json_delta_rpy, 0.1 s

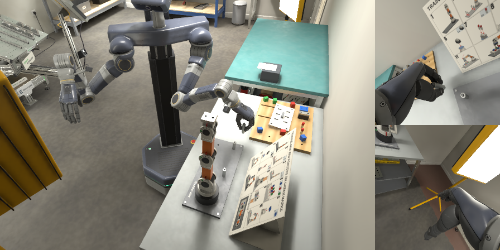R 348 -438 258, 0 0 -100, 100 0 0, 96, tips 15 -12 123, 21 106 124, 4 106 125, -13 107 122, -28 104 102. L 496 331 138, 0 1 -100, -39 -92 -1, 8, tips 16 -34 125, 24 -56 125, 7 -59 126, -10 -43 56, -22 -42 51. Base. Camera 1328 -74 972, -73 11 -67, 18 98 -3

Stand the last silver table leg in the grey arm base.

{"left": {"position": {"x": -4.5, "y": -21.3, "z": -6.1}, "rotation": {"roll": 0.0, "pitch": 0.0, "yaw": 2.4}, "grip": 0.00}}
